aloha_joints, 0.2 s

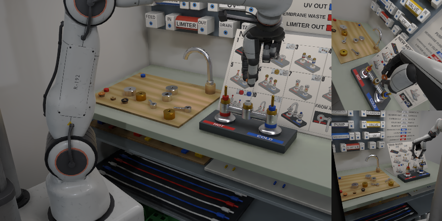R joints 29 8 91 13 85 -102, 584 -130 192, 0 3 -100, 76 64 2, 16, tips 21 46 177, 34 84 178, 8 83 178, -14 61 79, -31 60 72. Torso joints 387. Base. Camera -274 -738 587, 59 68 -43, 74 -67 -4
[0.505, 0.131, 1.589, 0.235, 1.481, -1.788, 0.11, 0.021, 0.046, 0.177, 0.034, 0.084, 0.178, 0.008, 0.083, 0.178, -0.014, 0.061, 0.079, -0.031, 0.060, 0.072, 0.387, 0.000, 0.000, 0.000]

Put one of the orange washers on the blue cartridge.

[0.557, 0.216, 1.483, 0.204, 1.541, -1.829, 0.00, 0.022, 0.059, 0.173, 0.033, 0.077, 0.176, 0.008, 0.077, 0.175, -0.014, 0.061, 0.079, -0.031, 0.060, 0.072, 0.387, 0.000, 0.000, 0.000]
